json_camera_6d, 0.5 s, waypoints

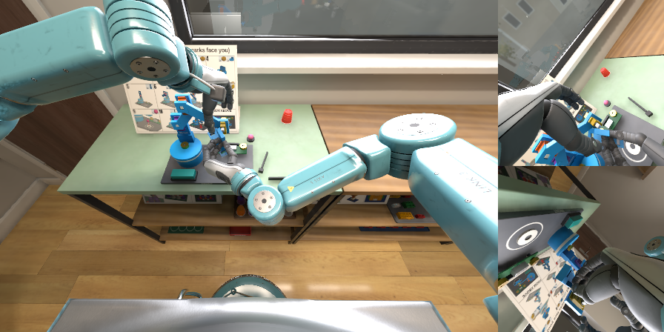R -73 -61 459, -3 -80 60, -100 7 4, 0, tips 17 42 122, 23 53 123, 6 56 125. L -72 -123 406, -1 52 85, -32 80 -50, 75, tips 15 -2 124, 24 -92 126, 7 -92 126. Base. Camera 1274, 0 -59 -80
{"right": {"position": [-0.073, -0.061, 0.459], "rotation": [0.070, 0.596, 0.800, -0.997, 0.067, 0.038], "gripper": 0.000, "thumb": [0.017, 0.042, 0.122], "index": [0.023, 0.053, 0.123], "middle": [0.006, 0.056, 0.125]}, "left": {"position": [-0.072, -0.123, 0.406], "rotation": [0.946, 0.279, -0.163, -0.323, 0.804, -0.498], "gripper": 0.075, "thumb": [0.015, -0.002, 0.124], "index": [0.024, -0.092, 0.126], "middle": [0.007, -0.092, 0.126]}, "base": [0.000, 0.000, 0.000]}

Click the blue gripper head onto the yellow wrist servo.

{"right": {"position": [-0.073, -0.062, 0.460], "rotation": [0.069, 0.596, 0.800, -0.997, 0.065, 0.038], "gripper": 0.000, "thumb": [0.017, 0.050, 0.119], "index": [0.022, 0.051, 0.122], "middle": [0.006, 0.049, 0.121]}, "left": {"position": [-0.075, -0.102, 0.392], "rotation": [0.600, 0.704, -0.379, -0.797, 0.564, -0.215], "gripper": 0.075, "thumb": [0.016, -0.002, 0.124], "index": [0.024, -0.092, 0.126], "middle": [0.007, -0.092, 0.126]}, "base": [0.000, 0.000, 0.000]}
